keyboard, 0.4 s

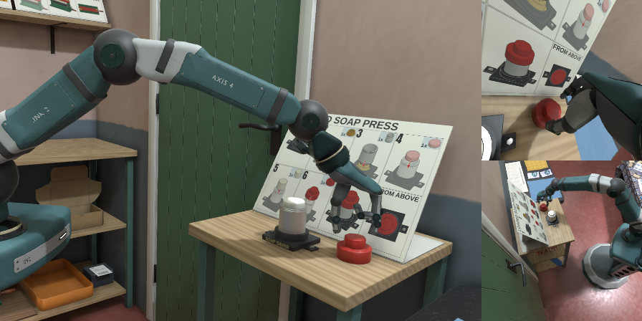R 240 261 789, 0 100 0, 100 0 1, 37, tips 15 11 124, 15 83 126, 7 43 74. Camera 324, 1 17 98, 100 -5 0

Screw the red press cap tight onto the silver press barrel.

> f16 x11 thumb 0 5 0 index 0 -7 0
